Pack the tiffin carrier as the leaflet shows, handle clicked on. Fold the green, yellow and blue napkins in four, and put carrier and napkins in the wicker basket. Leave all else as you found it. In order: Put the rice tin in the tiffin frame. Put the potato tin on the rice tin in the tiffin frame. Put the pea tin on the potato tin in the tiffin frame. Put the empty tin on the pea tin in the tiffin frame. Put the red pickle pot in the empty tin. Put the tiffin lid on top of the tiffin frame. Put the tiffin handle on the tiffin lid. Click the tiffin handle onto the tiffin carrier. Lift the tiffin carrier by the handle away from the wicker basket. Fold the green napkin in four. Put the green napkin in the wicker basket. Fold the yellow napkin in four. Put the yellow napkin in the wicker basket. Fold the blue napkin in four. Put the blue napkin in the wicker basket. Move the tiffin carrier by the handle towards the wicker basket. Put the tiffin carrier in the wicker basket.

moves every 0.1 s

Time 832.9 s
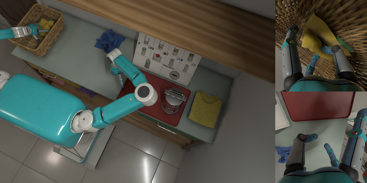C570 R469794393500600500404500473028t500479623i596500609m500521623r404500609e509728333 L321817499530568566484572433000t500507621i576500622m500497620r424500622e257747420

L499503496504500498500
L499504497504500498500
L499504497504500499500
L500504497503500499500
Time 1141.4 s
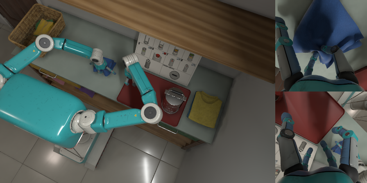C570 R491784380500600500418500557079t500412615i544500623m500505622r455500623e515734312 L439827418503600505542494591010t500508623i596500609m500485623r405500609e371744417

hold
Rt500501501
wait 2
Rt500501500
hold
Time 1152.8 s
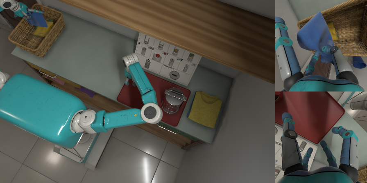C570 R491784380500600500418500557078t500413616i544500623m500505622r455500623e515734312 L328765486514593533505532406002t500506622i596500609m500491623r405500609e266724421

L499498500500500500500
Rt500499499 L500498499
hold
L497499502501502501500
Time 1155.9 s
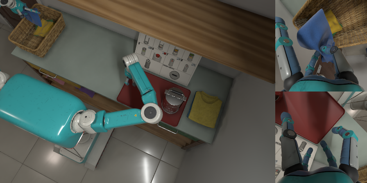C570 R491784380500600500418500557080t500412615i544500623m500505622r455500623e515734312 L321768494516593534481537409002t500506622i596500609m500491623r413500616e265725421

Rt500501501 L500499501
L501501503501501500500
L503503506
Rt500501500 L503503509502501499500
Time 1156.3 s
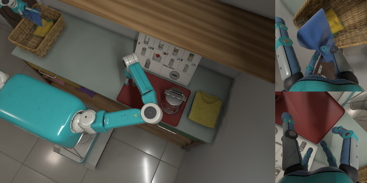C570 R491784380500600500418500557079t500413616i544500623m500505622r455500623e515734312 L322769496516592535480538410002t500506622i596500609m500491623r413500616e266726422

L504504510502501499500
L504504511503501500500
Rt500499499 L504504512503501500500
L504504512503501499500
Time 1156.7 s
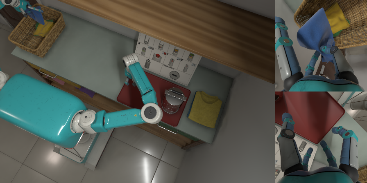C570 R491784380500600500418500557078t500413616i544500623m500505622r455500623e515734312 L323771502518591539479542411002t500506622i596500609m500491623r413500616e269727424

L505505511502501499500
Rt500499500 L504505511502501500500
L505505512503501500500
L505504512503501499500
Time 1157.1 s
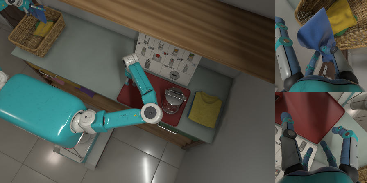C570 R491784380500600500418500557080t500412615i544500623m500505622r455500623e515734312 L326774507519589541478545413002t500506622i596500609m500491623r413500616e272729427

Rt500501501 L504504512503501499500
L504505511503501499500
L504505511503501500500
Rt500501500 L504505511502501500500
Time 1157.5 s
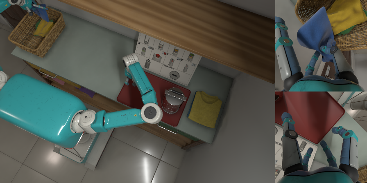C570 R491784380500600500418500557079t500413616i544500623m500505622r455500623e515734312 L328777513520587544477548415002t500506622i596500609m500491623r413500616e275730430

L504507510502501499500
L504508509502501499500
Rt500499499 L503509508502500499500
L503510507502500499500
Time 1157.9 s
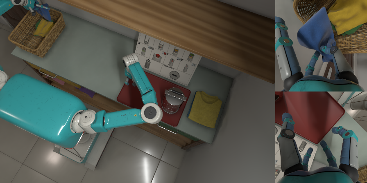C570 R491784380500600500418500557078t500413616i544500623m500505622r455500623e515734312 L330781517522586546478551417002t500506622i596500609m500491623r413500616e277733432

L503510507503500499500
Rt500499500 L503510506
L502511506502500500500
L503511506502500499500
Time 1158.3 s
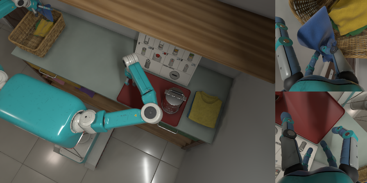C570 R491784380500600500418500557080t500412615i544500623m500505622r455500623e515734312 L331786520522584549478553418002t500506622i596500609m500491623r412500616e279736433

Rt500501501 L502511505502500499500e504503503
L502511504502500499500
L502511503
Rt500501500 L501513502501500499500
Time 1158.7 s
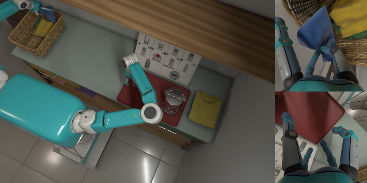C570 R491784380500600500418500557079t500413616i544500623m500505622r455500623e515734312 L332792522523583551478555420002t500506622i596500609m500491623r412500616e280738435

L500511501
L500508500501500500500
Rt500499499 L500506499501500500500
L500504499
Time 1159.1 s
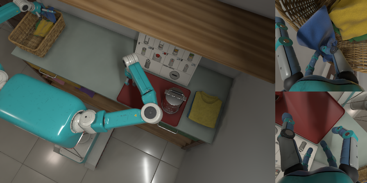C570 R491784380500600500418500557078t500413616i544500623m500505622r455500623e515734312 L332796522524582552479556420002t500506622i596500609m500491623r412500615e281740435

hold
Rt500499500
hold
hold
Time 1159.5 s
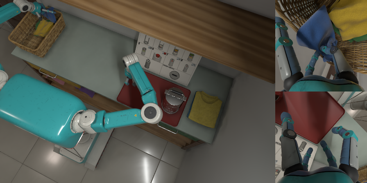C570 R491784380500600500418500557080t500412615i544500623m500505622r455500623e515734312 L332796523524582552479556420002t500506622i596500609m500491623r412500615e280740435

Rt500501501 L499500498
L499502497
L498504496
Rt500501500 L497506495501500500500
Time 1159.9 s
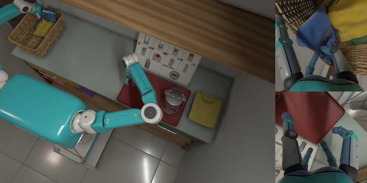C570 R491784380500600500418500557079t500413616i544500623m500505622r455500623e515734312 L332798522524582552479557420002t500506622i596500609m500491623r412500615e280740435

L497507494
L497506493
Rt500499499 L497505492
L497506492
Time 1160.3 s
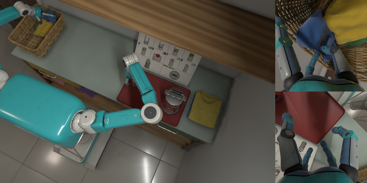C570 R491784380500600500418500557078t500413616i544500623m500505622r455500623e515734312 L331801519524582553479557421002t500506622i596500609m500491623r412500615e277740434

L496506492
Rt500499500 L495505491
L496504490501500499500
L496504490
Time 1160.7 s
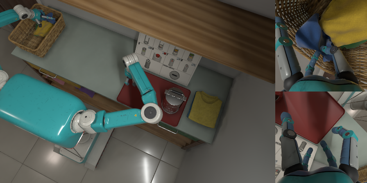C570 R491784380500600500418500557080t500412615i544500623m500505622r455500623e515734312 L329804515525581553479558421002t500506622i596500609m500491623r412500615e274741432

Rt500501501 L495504491
L496504491
L496504490501500500500
Rt500501500 L496504490502500499500
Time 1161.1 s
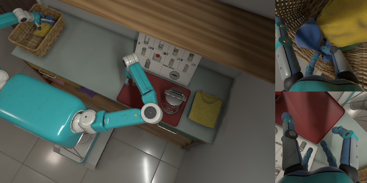C570 R491784380500600500418500557079t500413616i544500623m500505622r455500623e515734312 L327807511525580554479559422002t500506622i596500609m500491623r412500615e271740430

L496505490
L495504490501500499500
Rt500499499 L496504491502500500500
L496504491502500500500
